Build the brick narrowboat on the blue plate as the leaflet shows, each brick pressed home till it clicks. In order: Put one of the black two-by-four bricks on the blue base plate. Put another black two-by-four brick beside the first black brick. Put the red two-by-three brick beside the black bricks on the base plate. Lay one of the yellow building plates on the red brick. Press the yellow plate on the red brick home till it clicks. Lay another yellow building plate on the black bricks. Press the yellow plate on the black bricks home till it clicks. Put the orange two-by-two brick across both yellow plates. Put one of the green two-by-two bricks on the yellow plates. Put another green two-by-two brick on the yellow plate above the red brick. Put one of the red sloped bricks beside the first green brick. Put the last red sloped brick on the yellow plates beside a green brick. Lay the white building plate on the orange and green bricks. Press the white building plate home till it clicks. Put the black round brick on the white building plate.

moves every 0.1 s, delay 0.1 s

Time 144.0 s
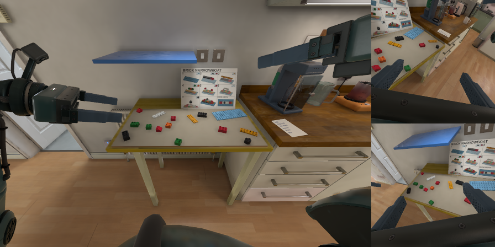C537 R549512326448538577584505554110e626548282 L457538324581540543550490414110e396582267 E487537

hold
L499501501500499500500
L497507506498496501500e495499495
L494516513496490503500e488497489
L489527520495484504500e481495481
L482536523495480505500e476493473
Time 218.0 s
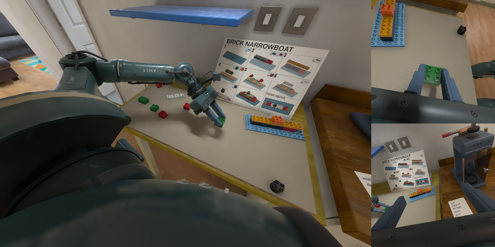C547 R605509251532538587593505464110e615545163 L539581335567563460448500414030e428539345 E541547

L554498513500492499500
L554498514500492500500
L554499514501491500500
L554500514501491500500
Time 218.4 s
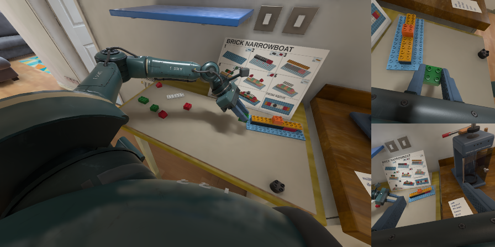C547 R605509251532538587593505464110e615545163 L562579341571563468459500409030e449539352 E541547

L553501514500492500500
L547506512501493499500
L539512510501493499500
L523517507
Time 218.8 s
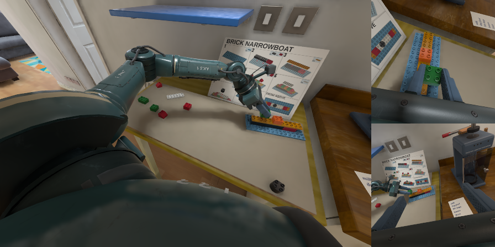C547 R605509251532538587593505464110e615545163 L585579346574562476469501405030e469538352 E541547

L509519504500498500500e510504498
L501513502e504501500
Re500500500
hold
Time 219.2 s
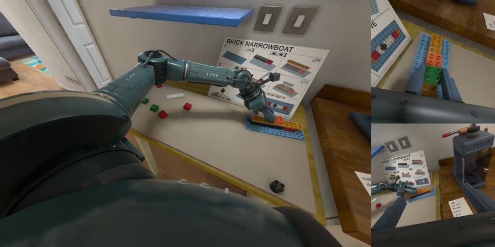C547 R605509251531538587593505464110e615545162 L591585348576562480473501404030e476540351 E541547

hold
hold
hold
L502501500
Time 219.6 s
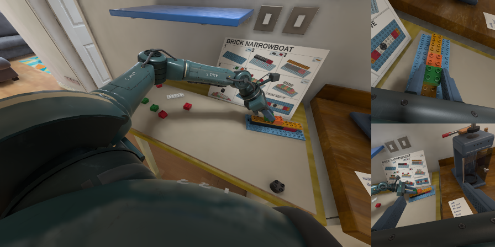C547 R605509251531538587593505464110e615545163 L591586348576562480473501404030e476540351 E541547

L503502500
L502503499
L501503500
L500503500
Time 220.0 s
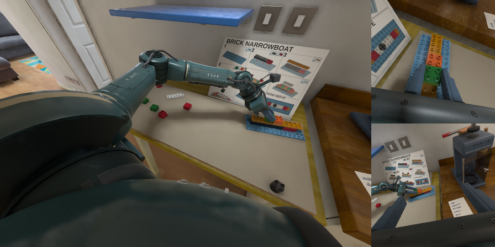C547 R605509251531538587593505464110e615545163 L592587347576562480473501404030e477540351 E541547

L500504500
L500509500500499501500
L500513500500499502500
L500519500501500503500
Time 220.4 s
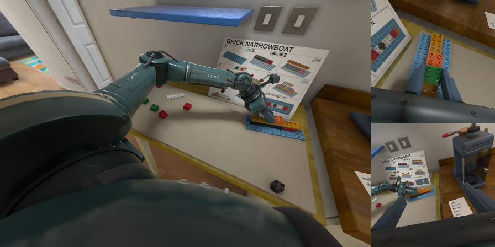C547 R605509251532538587593505464110e616545163 L592588348576562480474501403030e477541351 E541547

L499523500
L499525500
hold
hold
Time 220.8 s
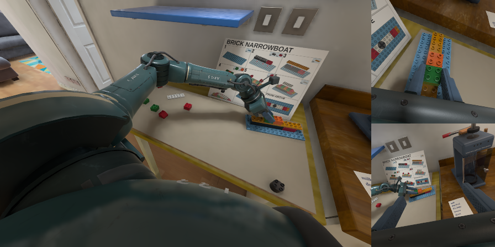C547 R605509251532537587593505464110e616546164 L593588348576562481474501403030e478541352 E541547

L500515500
L500507500500500501500
L500503500
L500502500500500500516
L500501500
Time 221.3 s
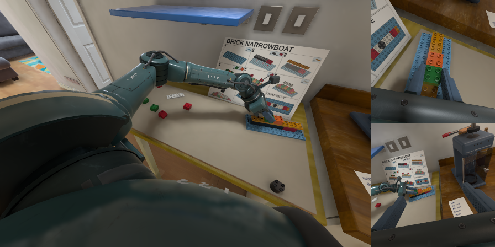C547 R605509251531538587593505464110e615545163 L592588347576562481474501403030e477541351 E541547

hold
hold
L500498500
L500491501
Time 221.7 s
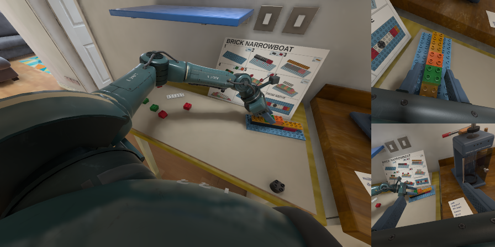C547 R605509251532538587593505464110e615545163 L592588347576562480474501403046e477541351 E541547

L497482501500499500500
L483478504500495500500
L468480508500491501500
L457486512500486500500
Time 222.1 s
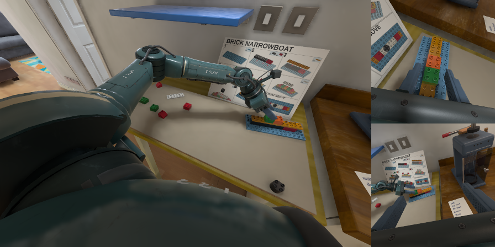C547 R605509251531538587593506464110e615545163 L589582348576562483477501403046e473536352 E541547

L450495513500483500500
L447499513500483500500
L446500513499483500500
L446501513499482500500
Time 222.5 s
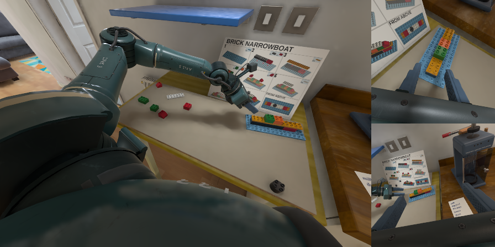C547 R605509251531538587593505464110e615545163 L568578354578562501500502400046e452526352 E541547

L446502513500482501500
L447501514500482501500
L446501514500482500500
L445502514500482500500
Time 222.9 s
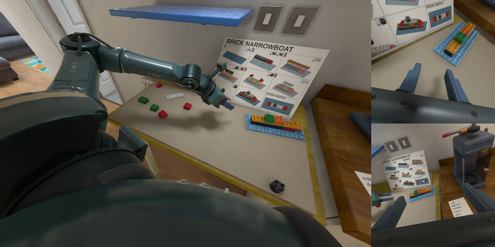C547 R605509251531538587593505464110e615545163 L544578359575562521527501404046e429530346 E541547

L445501514500482500500
L445501514500482501500
L445502514500483501500
L445501513500483500500
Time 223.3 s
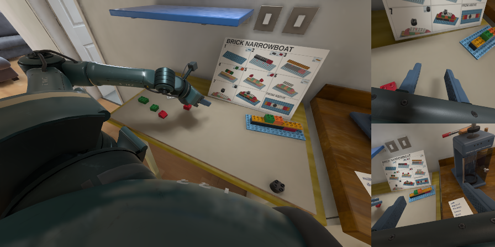C547 R605509251531538587593505464110e615545163 L520579365567562541552501414046e409537333 E541547

L444501513500482500500e468516458
L444501513500482500500
L445501513500482500500
L444502512500482501500
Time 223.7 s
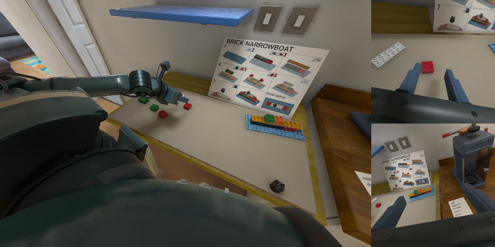C547 R605509251531538587593505464110e615545163 L495579370554561557572500431046e395543314 E541547

L444502512500483501500e485512459
L448504511500484500500
L455508510500486500500
L470513507500491500500
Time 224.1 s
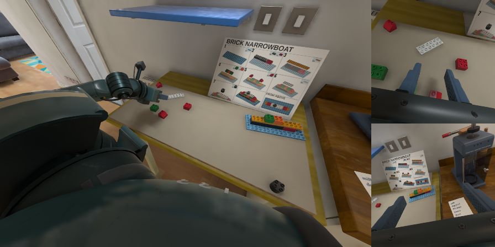C547 R605509251531538587593505464110e616546163 L471581375538562569588500452046e388548296 E541547

L485516504500495500500
L494511501
hold
hold
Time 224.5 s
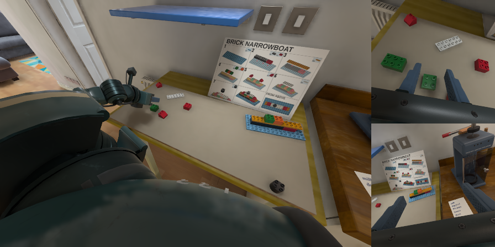C547 R605509251531538587593505464110e615546163 L463586377531562572592500460046e386549291 E541547

hold
L501507500500499500500
L501514499
L500518499500499500500
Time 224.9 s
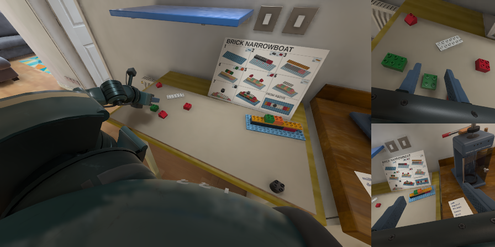C547 R605509251531538587593505464110e615546163 L463587377531562572592500461046e386549291 E541547

L500519499500499500500
L500517500
L500512500
L500506500
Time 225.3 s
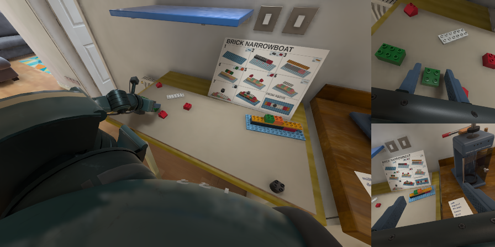C547 R605509251531538587593505464110e615546163 L463595377530562573592500462046e387551292 E541547

hold
L500500500
L500500500500500500460
L500500500500500500460
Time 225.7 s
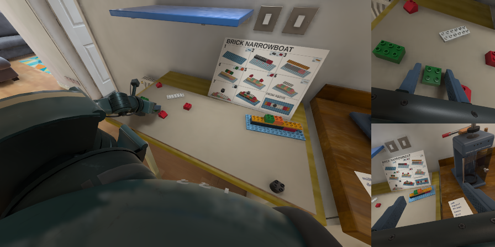C547 R605509251531538587593505464110e615546163 L463597377530562573592500462046e387551292 E541547

L500500500500500500460
hold
hold
hold
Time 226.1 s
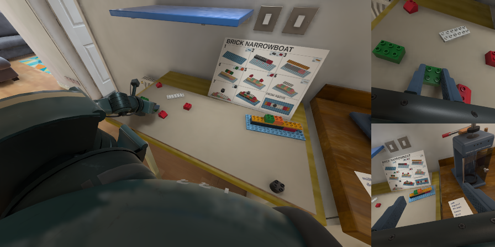C547 R605509251531538587593505464110e615546163 L463597377530562573592500462030e387551292 E541547

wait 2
L501487500500501500500
L504475499500503500500e499494499
L516473496500509500500e500491505
L528475494500514500500e502490513
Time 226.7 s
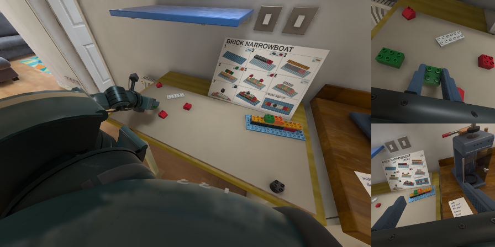C547 R605509251531538587593505464110e615546163 L464590377533562572591500458030e387550292 E541547

L536483492500517500500
L540490491500518500500
L542495490500518500500
L543498490500518500500
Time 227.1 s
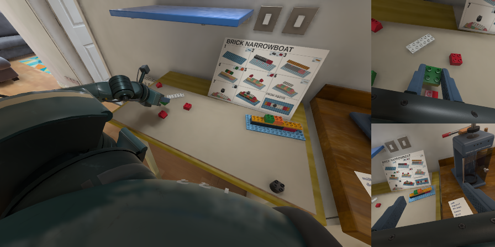C547 R605509251532538587593505464110e616546163 L480583373549562561577501437030e388545299 E541547

L544499490500519499500
L545499489500519499500
L547498488500518500500
L548498487500518500500
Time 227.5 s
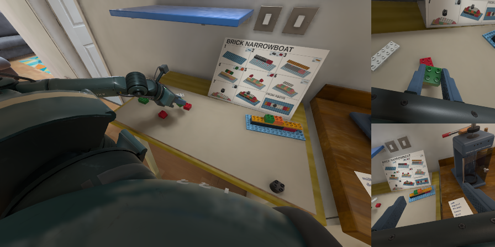C547 R605509251531538587593505464110e616546163 L500582368565561545557501418030e394541313 E541547

L550498487500518500500
L551498487500518500500
L552498487500517500500
L551498487500516500500
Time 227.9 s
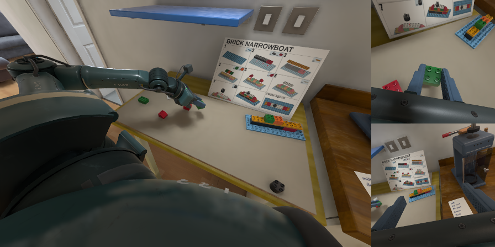C547 R605509251532538587593505464110e615546163 L522581363574562526532501405030e407538330 E541547

L551498487500516500500e544489530
L551498487500515499500e545487527
L551498488500513499500
L551498488500513500500
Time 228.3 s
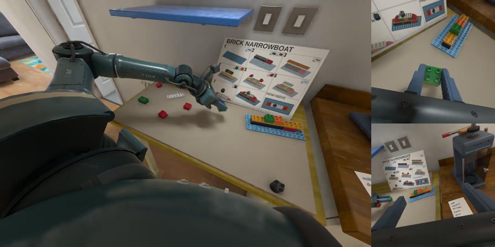C547 R605509251532538587593505464110e615545163 L545580357578562508510501400030e426533344 E541547

L551498488500512500500
L550498488500511500500
L550498488500510500500
L550498488500509500500
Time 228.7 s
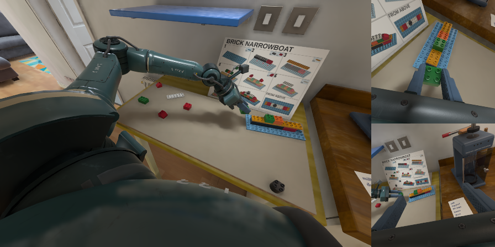C547 R605509251532538587593505464110e615545163 L568579352578562494491501400030e448532352 E541547

L551498489500508499500
L551498489501507499500e551504497
L550499489501506500500
L549500490500505500500
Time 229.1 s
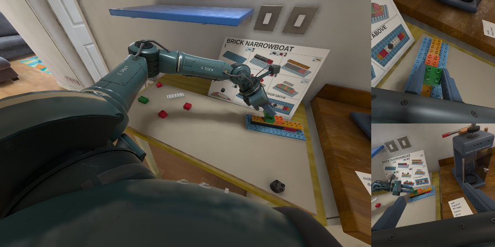C547 R605508251532538587593505464110e615545162 L590578346577562484479501402030e471534352 E541547

L543506491500503500500
L535513493500502499500
L520516497
L507516500
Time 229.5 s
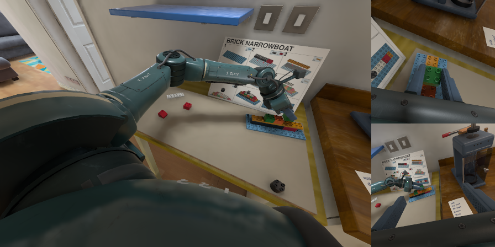C547 R605508251532538587593505464110e615544162 L607582343576562480474500403030e490539347 E541547

L501510501501500500500
hold
hold
hold
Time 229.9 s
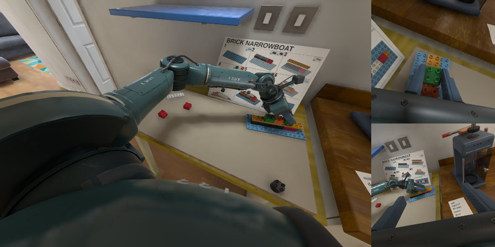C547 R605508251531538587593505464110e615544162 L608585343576562480474501403030e492542346 E541547

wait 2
L498501500
L497502501
L497502501499501500500
L499502500
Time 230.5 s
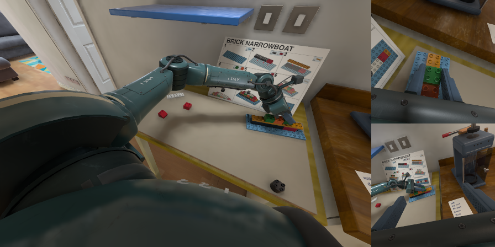C547 R605508251531538587593505464110e615544162 L608586343576562481474501403030e492542347 E541547

L500504500500500500500
L500505500
L500508500500500501500
L499514500500500502500
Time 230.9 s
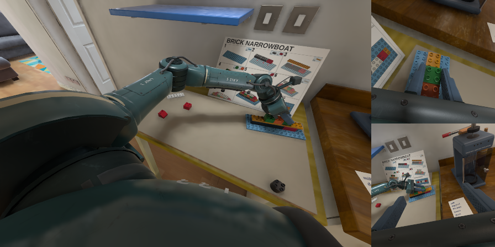C547 R605508251531538587593505464110e615545162 L607586343576561480474501403030e492543347 E541547

L499520500501500503500
L499524500
L499525500
L499526500
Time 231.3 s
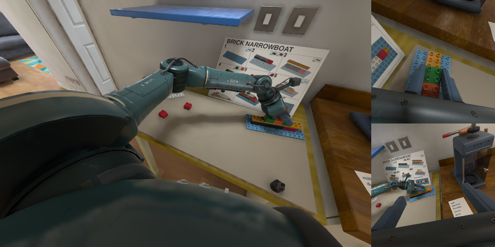C547 R605508251532537587593505464110e616545163 L608587344576561480474501403030e493544347 E541547

hold
hold
L499516500
L499507500500500501500
L500504500
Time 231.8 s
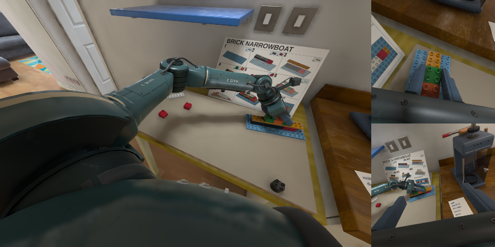C547 R605508251531538587593505464110e615545163 L608587344576562480474501403030e492544347 E541547

L500502500500500500516
L500501500
hold
hold
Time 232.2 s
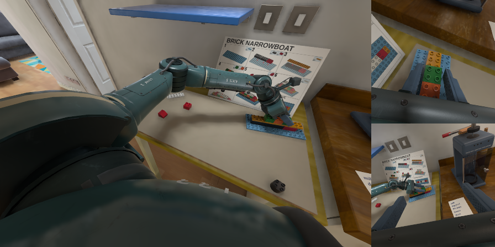C547 R605508251531538587593505464110e615544162 L607587343576562480474501403045e491543346 E541547

L500499500
L500491500
L497483502
L487478508500498500500
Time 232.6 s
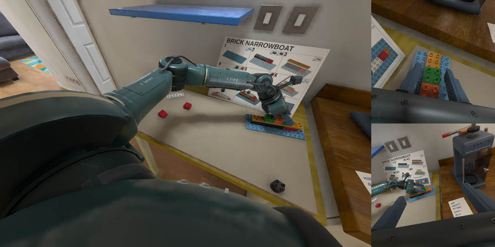C547 R605508251531538587593505464110e615544162 L607585343576562480474501403046e491543347 E541547

L475479516500496500500
L465486523500494500500
L458494527499493500500e458490511
L456499528499493500500e456493508
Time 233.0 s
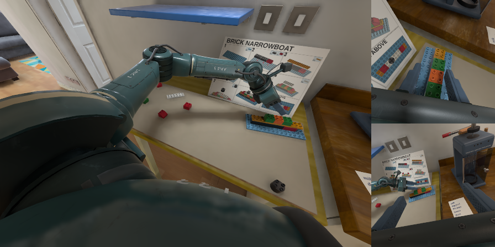C547 R605508251531538587593505464110e615545162 L595577351578561486481501402046e481537350 E541547

L455500528500492500500e456496505
L455501528500492500500e456498502
L455501528500493499500e456498499
L456501528500493499500e458500497
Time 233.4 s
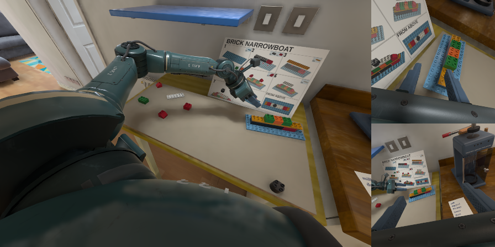C547 R605509251531538587593505464110e615546163 L575578363579561495493501400046e461535353 E541547

L456501528500492500500
L455501528500492500500
L455501528500492500500
L455501528500492500500
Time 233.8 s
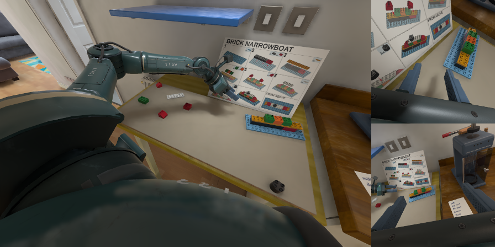C547 R605509251531538587593505464110e615546163 L555578376580560504505501400046e443536351 E541547

L456501529500492500500
L456501529500492500500
L455501528500493500500
L455500528500493499500
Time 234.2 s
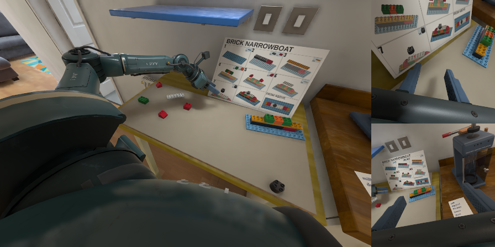C547 R605509251531538587593505464110e615546163 L536579388579560514517501401046e428537345 E541547

L455501529500492499500
L455500529500492500500
L455501528500492500500
L455500529500492500500
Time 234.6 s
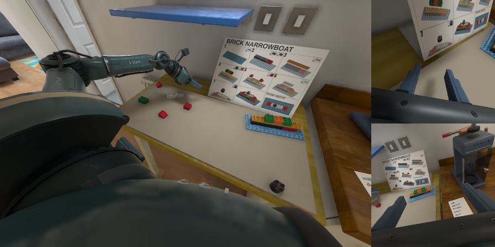C547 R605509251531538587593505464110e615546163 L516579400577559523528501404046e418538339 E541547

L454501529500492500500
L455501529500492499500
L455501528500492500500
L455501528501492500500
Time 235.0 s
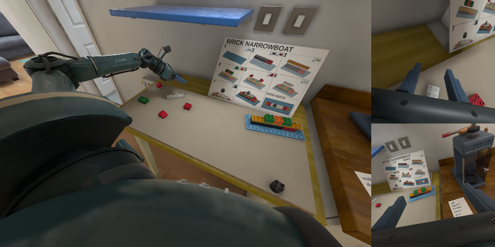C547 R605509251531538587593505464110e615546163 L495579413574559532539500408046e412538335 E541547

L455501528501492500500
L454501529500492500500
L455501528500492500500
L459505526500493500500
